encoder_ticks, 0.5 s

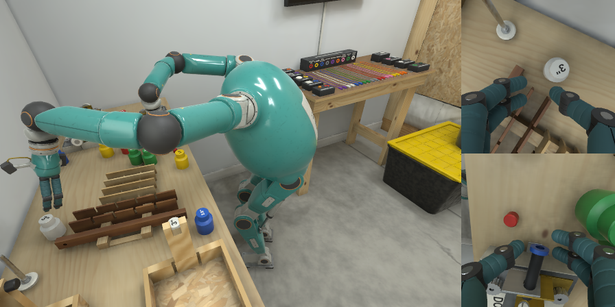R joints 129 17 -82 85 -80 89 -129, 401 135 911, 5 -9 -99, 72 69 -2, 32, tips 0 -25 145, 12 24 147, -12 24 147. L joints 120 100 -90 84 -92 84 -28, 539 564 1003, 22 27 -94, 78 -63 0, 26, tips 0 22 145, 12 -21 147, -12 -21 146. Torso joints 398. Base. Camera -39 946 1443, 15 -80 -57, -99 -13 -7
3511,2237,1118,3015,1143,3057,580,32,0,-25,145,12,24,147,-12,24,147,3412,3184,1027,3007,1000,3004,1727,26,0,22,145,12,-21,147,-12,-21,146,398,0,0,2048

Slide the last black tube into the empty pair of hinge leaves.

3512,2234,1115,3013,1142,3060,581,17,0,-16,146,12,15,147,-12,14,147,3413,3184,1027,3007,1000,3005,1727,26,0,22,146,12,-21,147,-12,-21,146,398,0,0,2048
